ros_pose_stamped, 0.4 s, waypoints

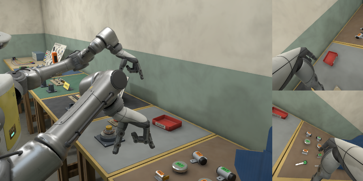R 560 -337 167, 0 0 -100, 100 0 0, 71, tips 9 -10 133, 17 108 136, 7 47 80, -10 43 72. L 649 182 258, 0 0 -100, -100 0 0, 73, tips 9 10 133, 17 -112 134, 7 -47 81, -10 -43 75. Base. Camera 421 -1002 556, 20 93 -29, 98 -22 -1
right_pose: {position: {x: 0.5598, y: -0.3368, z: 0.1669}, orientation: {x: -0.707, y: -0.707, z: 0.000, w: 0.001}}
right_gripper: {position: 0.0714}
right_thumb: {thumb_x: 0.0087, thumb_y: -0.0101, thumb_z: 0.1330}
right_index: {index_x: 0.0167, index_y: 0.1076, index_z: 0.1357}
right_middle: {middle_x: 0.0067, middle_y: 0.0473, middle_z: 0.0802}
right_ring: {ring_x: -0.0105, ring_y: 0.0431, ring_z: 0.0718}
left_pose: {position: {x: 0.6492, y: 0.1822, z: 0.2584}, orientation: {x: 0.707, y: -0.707, z: -0.001, w: 0.000}}
left_gripper: {position: 0.0734}
left_thumb: {thumb_x: 0.0087, thumb_y: 0.0101, thumb_z: 0.1330}
left_index: {index_x: 0.0167, index_y: -0.1121, index_z: 0.1342}
left_middle: {middle_x: 0.0069, middle_y: -0.0470, middle_z: 0.0806}
left_ring: {ring_x: -0.0103, ring_y: -0.0426, ring_z: 0.0746}
base: {forward: 0.0000, left: 0.0000, turn_left: 0.000}

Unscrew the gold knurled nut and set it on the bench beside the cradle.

right_pose: {position: {x: 0.5585, y: -0.3234, z: 0.1656}, orientation: {x: -0.698, y: -0.717, z: 0.000, w: 0.002}}
right_gripper: {position: 0.0610}
right_thumb: {thumb_x: 0.0108, thumb_y: -0.0006, thumb_z: 0.1342}
right_index: {index_x: 0.0165, index_y: 0.1023, index_z: 0.1355}
right_middle: {middle_x: 0.0067, middle_y: 0.0473, middle_z: 0.0801}
right_ring: {ring_x: -0.0105, ring_y: 0.0432, ring_z: 0.0717}
left_pose: {position: {x: 0.6470, y: 0.1874, z: 0.2536}, orientation: {x: 0.692, y: -0.722, z: -0.002, w: 0.000}}
left_gripper: {position: 0.0596}
left_thumb: {thumb_x: 0.0108, thumb_y: 0.0006, thumb_z: 0.1342}
left_index: {index_x: 0.0165, index_y: -0.0998, index_z: 0.1355}
left_middle: {middle_x: 0.0069, middle_y: -0.0469, middle_z: 0.0804}
left_ring: {ring_x: -0.0105, ring_y: -0.0432, ring_z: 0.0716}
base: {forward: 0.0000, left: 0.0001, turn_left: 0.000}
